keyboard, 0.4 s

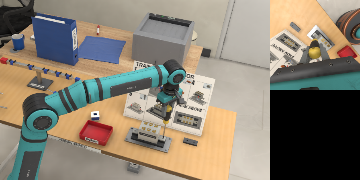R 202 1016 1107, 0 100 0, -78 0 -62, 31. Camera 1230, 4 63 78, 100 -6 0

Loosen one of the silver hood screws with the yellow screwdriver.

> d1 e45 x9
